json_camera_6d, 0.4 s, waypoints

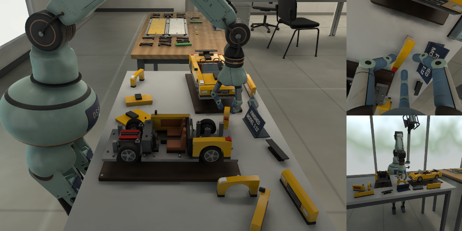R 193 -31 1004, 0 87 49, 98 10 -18, 41, tips 0 -29 146, 25 15 147, -24 14 146. Base. Camera 550, 0 -87 -49
{"arm": {"position": [0.193, -0.031, 1.004], "rotation": [0.206, -0.483, 0.851, 0.978, 0.098, -0.182], "gripper": 0.041, "thumb": [0.000, -0.029, 0.146], "index": [0.025, 0.015, 0.147], "middle": [-0.024, 0.014, 0.146]}, "base": [0.000, 0.000, 0.000]}

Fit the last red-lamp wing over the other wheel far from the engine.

{"arm": {"position": [0.192, -0.019, 1.009], "rotation": [0.208, -0.483, 0.851, 0.978, 0.099, -0.183], "gripper": 0.041, "thumb": [0.000, -0.028, 0.146], "index": [0.025, 0.015, 0.147], "middle": [-0.024, 0.014, 0.146]}, "base": [0.000, 0.000, 0.000]}
